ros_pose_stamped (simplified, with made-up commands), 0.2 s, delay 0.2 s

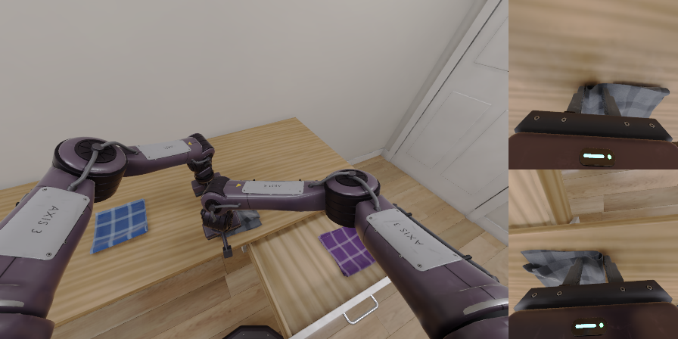R 465 107 838, 28 5 -96, -39 92 -7, 40. L 599 165 836, -7 -10 -99, 39 -92 7, 33. Base. Head 0 45. Camera 138 2 1483, 70 0 -71, 0 -100 0
right_pose: {position: {x: 0.4648, y: 0.1068, z: 0.8376}, orientation: {x: -0.201, y: 0.969, z: -0.006, w: 0.145}}
right_gripper: {position: 0.0403}
left_pose: {position: {x: 0.5992, y: 0.1653, z: 0.8358}, orientation: {x: 0.978, y: 0.199, z: -0.045, w: 0.044}}
left_gripper: {position: 0.0325}
base: {forward: 0.0000, left: 0.0000, turn_left: 0.000}
head: {pan: -0.002, tilt: 0.786}

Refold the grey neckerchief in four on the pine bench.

right_pose: {position: {x: 0.4676, y: 0.1018, z: 0.8369}, orientation: {x: -0.201, y: 0.969, z: -0.007, w: 0.145}}
right_gripper: {position: 0.0142}
left_pose: {position: {x: 0.6022, y: 0.1604, z: 0.8356}, orientation: {x: 0.978, y: 0.199, z: -0.046, w: 0.044}}
left_gripper: {position: 0.0128}
base: {forward: 0.0000, left: -0.0003, turn_left: 0.000}
head: {pan: -0.001, tilt: 0.786}
